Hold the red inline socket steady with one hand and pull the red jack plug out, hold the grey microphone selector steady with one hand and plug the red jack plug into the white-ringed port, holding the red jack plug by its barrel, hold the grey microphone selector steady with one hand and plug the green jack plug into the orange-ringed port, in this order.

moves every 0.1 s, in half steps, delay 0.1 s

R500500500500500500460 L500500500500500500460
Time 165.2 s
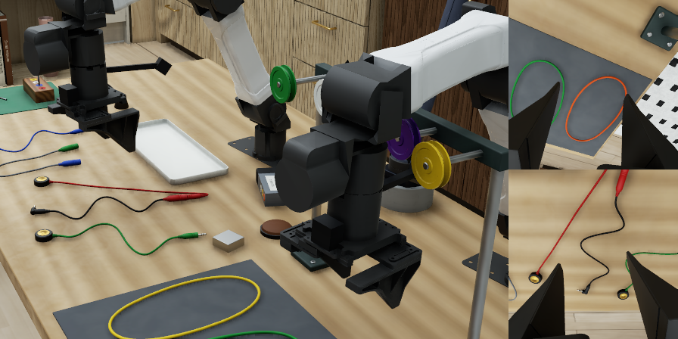C524 R449636575503600501562499422075 L541634458500600500563500422075

R500500500500500500460 L489496503500506506460
R500500500500500500462 L473492507500518514460
L448486516497534525473
L422478524496552535500
L404470531494564542500
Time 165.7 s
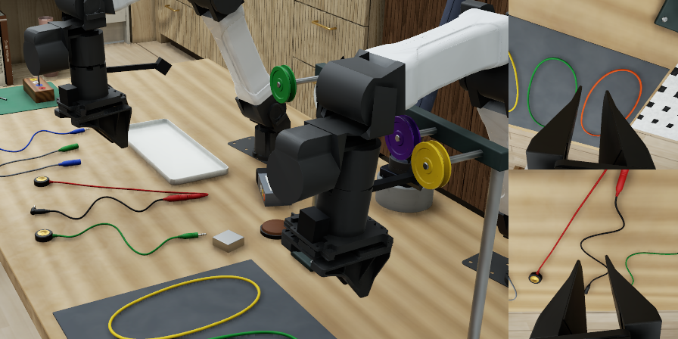C524 R449636575503600501563499422028 L535633460489599501549506413026

L395464534492568545500
L388454539486570548500
L387444546480570548500
L384434554476570547500
L384430563473568547500
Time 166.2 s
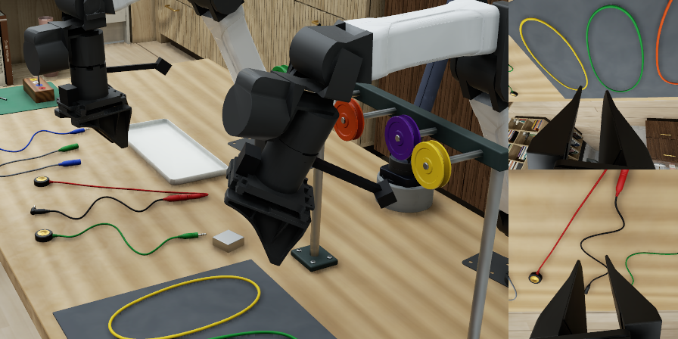C524 R449636575503600501563499422028 L509627469458590508491504401026

L390432568470562544500
L396438574468558538500
L403436584466554534500
L404436594465552533500
L417448604465546530500
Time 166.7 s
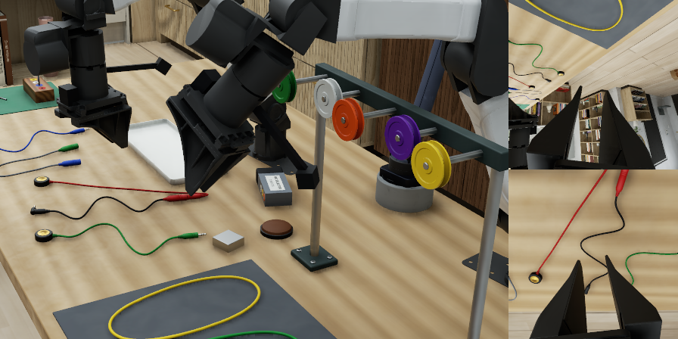C524 R449636575503600501563499422028 L484612488436576513448470420026

L431462612463544526500
L448480620463542517500
L461494627463540511500
L475510630465538507500
L486522633465538504500
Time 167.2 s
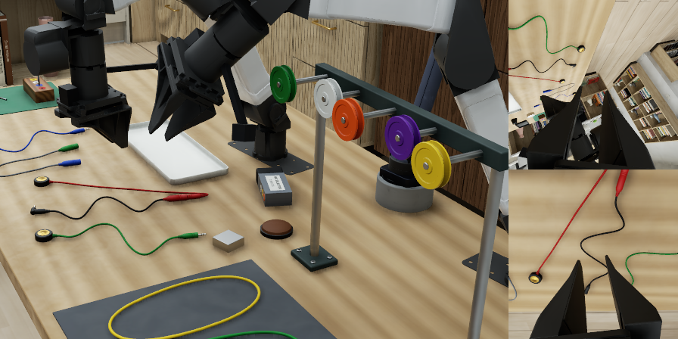C524 R449636575503600501563499422028 L472605516430570516432442456026

L502536629466538503500
L517550622469538500500
R503500500500502500500 L533566612470538496500
R510502499497504500500 L543570605473538496500
R525514500499512499500 L551572599477540497500
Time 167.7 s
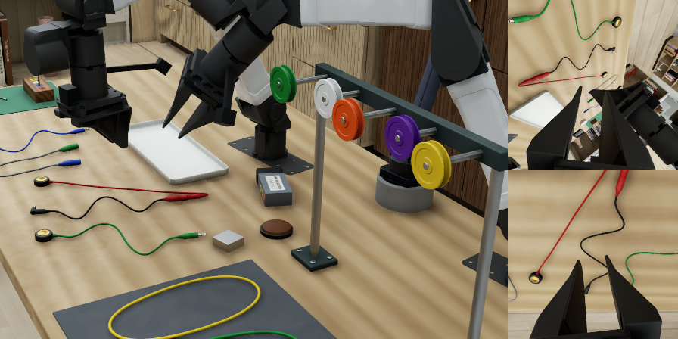C524 R449636575503600501562499422028 L474615544435573519424435493026

R544528501500522497500 L558572595483540497500
R565544503500534497500 L565576585489542500500
R582554503499542499500 L570578572496542501500
R583560504499542499500 L572576558503540503500
R575560504499536499500 L568566548514536506500
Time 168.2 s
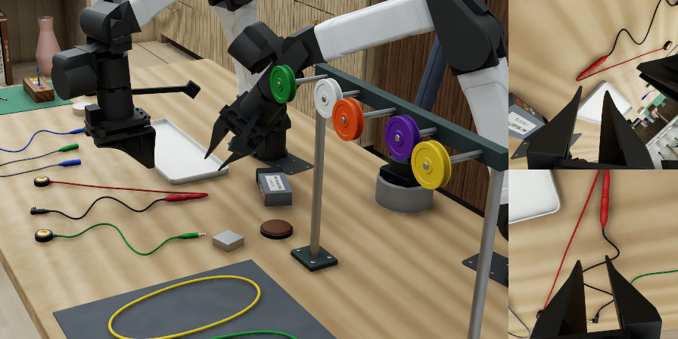C524 R463647576506600501541499409028 L490639567447579532427439530026

R554546505500526497500 L555546532518528507500
R533526504499514499500 L537524517517520508500
R516510501499506499500 L518506507511512508500
hold
L503494500503502503500
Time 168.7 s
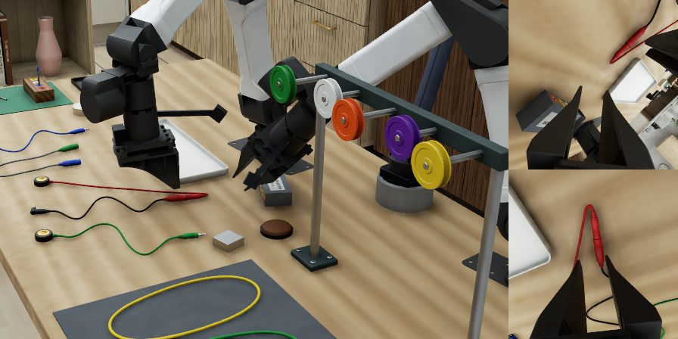C524 R472656577508600501526499404028 L499648572451572549435432535026

hold
hold
R504506496497502500500
R503520494499504499500
R501528490500506500500
R500534486500508500500
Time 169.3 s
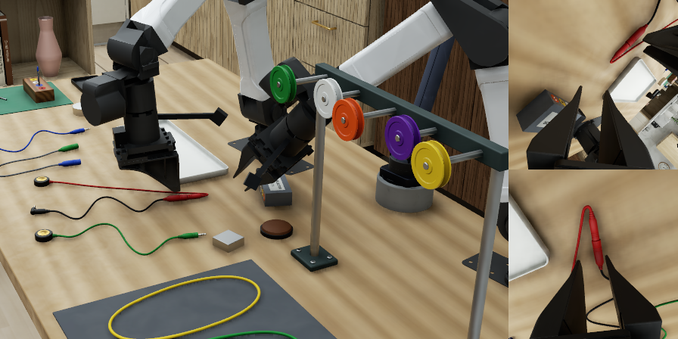C524 R472657577508600500525499403028 L499649572451572549435432535026

R501534490
R503528497
R504520501
R504514501
R506512500
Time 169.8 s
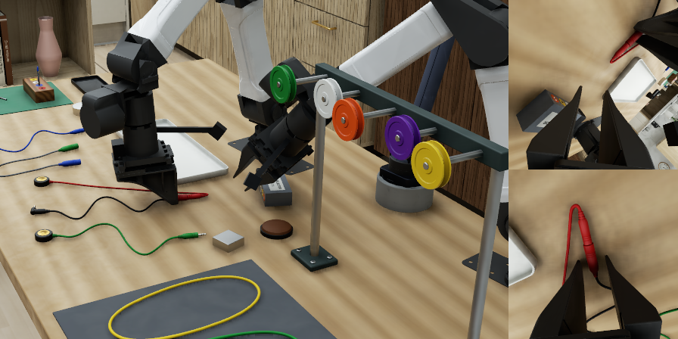C524 R471662575507600500522498402028 L499649572451572549435432535026

hold
hold
R506510503500502497472
hold
R507512499
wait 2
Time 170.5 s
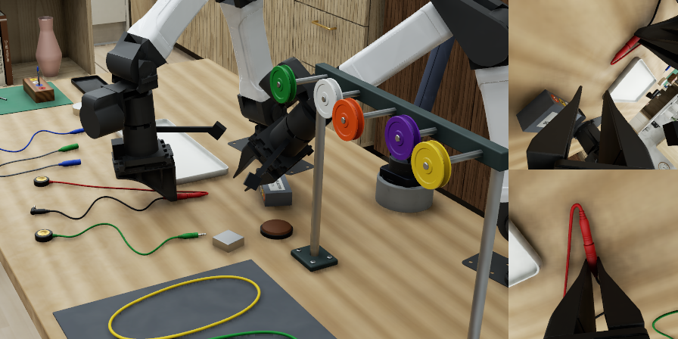C524 R471662576507600501522500402010 L499649572451572549435432535026

R507510493497500497500
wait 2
R506506497497492492500 L493500501501504499494
R507502501496482487500 L483508506501506496500
R510500501491470480500 L470510513499510493500
R511498503489462475500 L463512520499516493500
R513500504487458470500 L462514521499518493500
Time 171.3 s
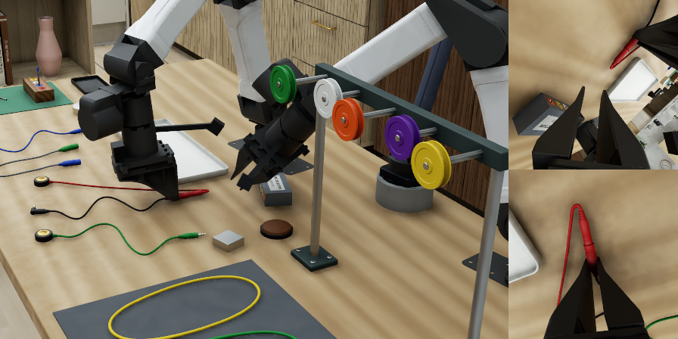C524 R472662576511599500530497405010 L498649573454573550435433537020

R511502506487458470500 L463518520499518493500
R507506504489464477500 L462518521497518492500
R503514503493472484500 L462516521499518490500
R493530499497482494500 L460516523500518492500
R483544497497492503500 L463516520500516492500
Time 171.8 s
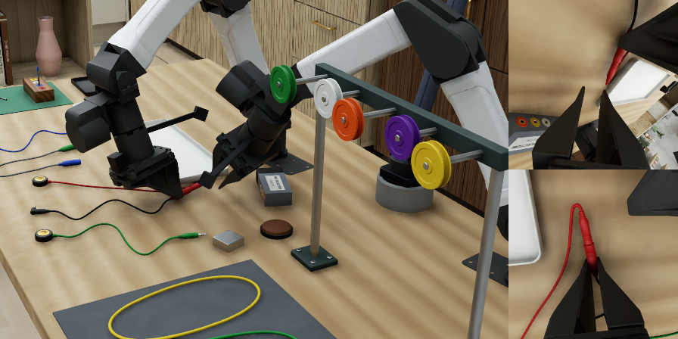C524 R474662577531595497558479422010 L488652579467576556438438548020

R482548499499496507500 L473516516499514493500
R482550496 L480512511499510493500
R482550496499496507500
L493508501
hold
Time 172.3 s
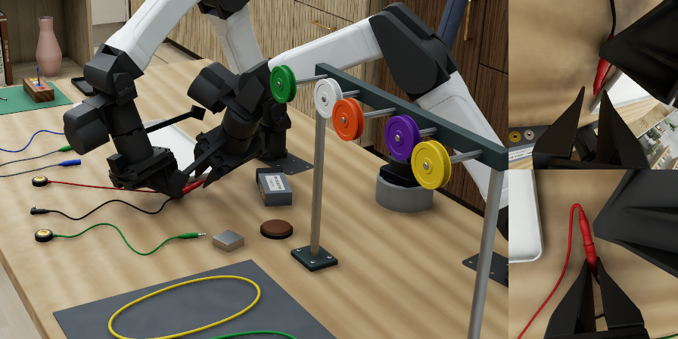C524 R473662577532595497560478423010 L482653583475578558441441554020

hold
L493510501501502501496
L486512506500502503500
L483518511499502504500
L484524516499502504500
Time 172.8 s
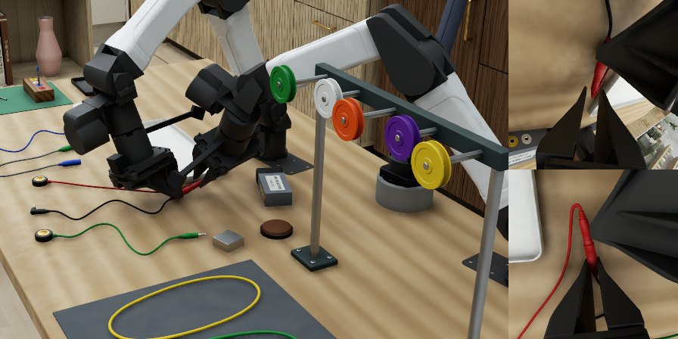C524 R473662577532595497560478423010 L480654584475577558442440555016

L487524513
L492520514
L492516514500500500500
L494514511500500500500
L496510507
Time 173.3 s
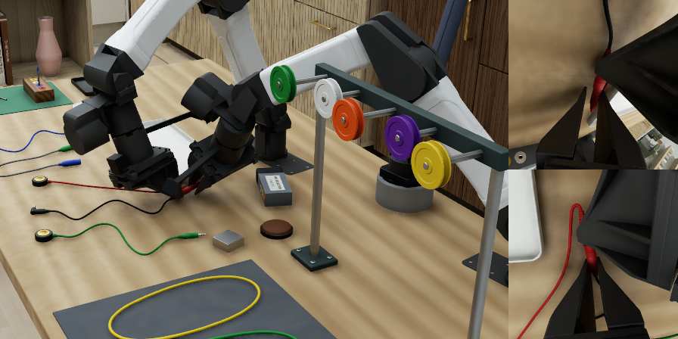C524 R473662577532595497560478423010 L479658586474577558442439555016

hold
hold
L499512504500500500483
hold
hold
hold
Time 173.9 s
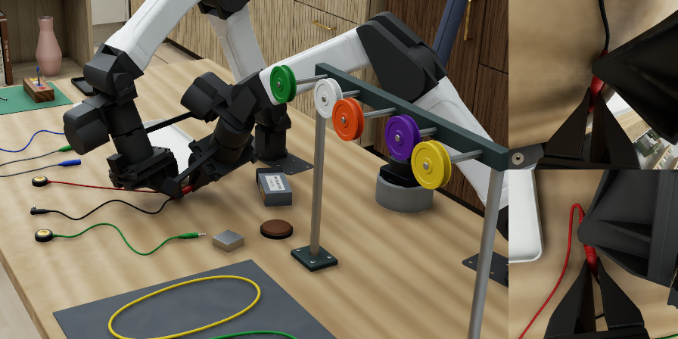C524 R473662577532595497560478423010 L478657586474577559443439554008

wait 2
R470554490496496513500 L516498521506506497500
R459560482492496517500 L531488537513512496500
R450566473489496523500 L547484552518518493500
R440570466486496526500 L564484569523524489500
R429572458483496531500 L579482585524528484500
R419576451479496535500 L595480600528534480500
R408580442476498541500 L609478614531540477500
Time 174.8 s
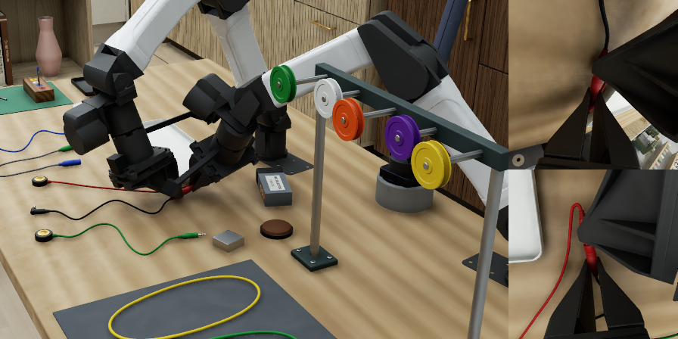C524 R473662577532595497560478423010 L479657587473574561444436553008

R399582434473496544500 L619478624534544474500
R398584432472496545500 L602484607525538480500
L554492545511518489500
hold
hold
